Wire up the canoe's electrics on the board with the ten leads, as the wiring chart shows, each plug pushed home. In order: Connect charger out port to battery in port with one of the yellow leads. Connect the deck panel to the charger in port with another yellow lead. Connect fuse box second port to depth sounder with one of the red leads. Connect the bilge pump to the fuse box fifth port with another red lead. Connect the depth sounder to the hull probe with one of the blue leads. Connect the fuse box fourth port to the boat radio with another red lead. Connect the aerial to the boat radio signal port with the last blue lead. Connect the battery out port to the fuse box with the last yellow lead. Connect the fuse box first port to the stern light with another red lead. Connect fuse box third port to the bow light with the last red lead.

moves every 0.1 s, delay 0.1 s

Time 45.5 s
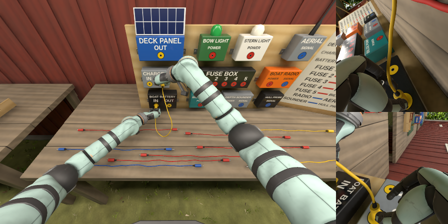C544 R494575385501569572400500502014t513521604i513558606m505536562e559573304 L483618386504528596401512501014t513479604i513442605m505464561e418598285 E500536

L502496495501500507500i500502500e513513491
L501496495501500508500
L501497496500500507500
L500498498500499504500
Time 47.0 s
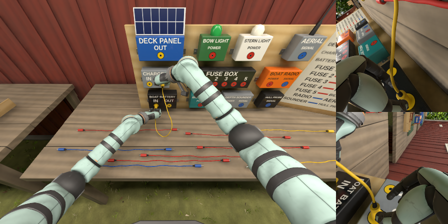C544 R494575385501569572400500502014t513521604i513558606m505536562e559573304 L483618385501527596400500501014t513479604i513442605m505464562e422603281 E500536

R503493486500502500500 L499493486499498500500
R504489475500503500500 L498488475498497499500
R506486467500505500500 L496485467497495499500
R512486463500507500500 L493483463496493498500
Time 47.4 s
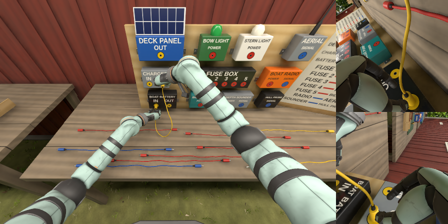C544 R495573379503569572400500505014t513521604i513558606m505536562e562575303 L483615379499530596400501498014t513479604i513442605m505464562e424608275 E500536

R518489463499508500500 L491482464496492498500
R527496468499508500500e519514491 L489485469495491498500
R535503475499509500500e523517488 L487488476494491498500
R542509482499510500500e528517486 L486490482494490498500e503505490
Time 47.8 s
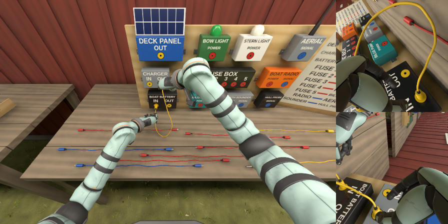C544 R503569365511569571401499516014t513521604i513558606m505536562e570581300 L478609365489536593401503487014t513479604i513442605m505464562e428617262 E500536

R547513486499510500500e531517482 L485492487494490498500e496501495
R549515488499510499500 L485493488494490497500e496500497
R549515488499510499500 L484493488494490497500e500501497
R548515487499510500500 L484492488494490498500e500501498
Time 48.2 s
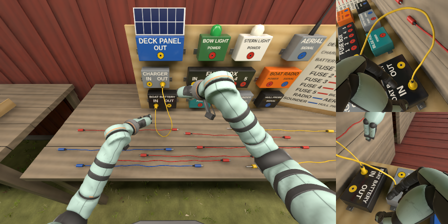C544 R523575358521570569405499530014t513521604i513558606m505536562e583588292 L471606358477545586404505472014t513479604i513442605m505464562e427618258 E500536

R549515488499510500500 L485492488494490498500e497500500
R549515488500510500500 L484492488494490498500
R548515488500510499500 L484493489494491498500
R548515488499510499500 L485493489495491497500e501500501
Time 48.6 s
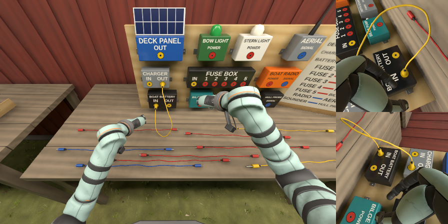C544 R544582352531570564410499544014t513521604i513558606m505536562e596594279 L463603353467554577410505458014t513479604i513442605m505464562e427619257 E500536

R548514488499509500500 L484492489495490497500e495498503
R548514488500509500500 L483492488494490498500e499498503
R547515488500510499500 L484493488494491498500e506500503
R548515488500510499500e514507466 L484493489494491498500e503499504
